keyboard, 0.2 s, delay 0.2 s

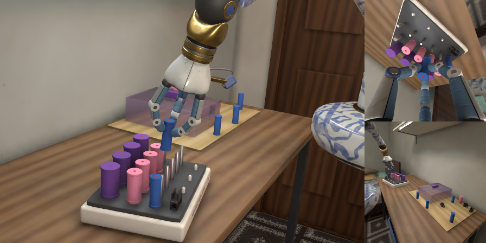R -9 263 763, -28 95 12, -14 9 -99, 17, tips 0 -18 146, 13 8 146, -15 8 146. Base. Camera 445, 2 31 95, 100 -6 0

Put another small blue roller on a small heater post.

> a2 f4 s8 q1 x15
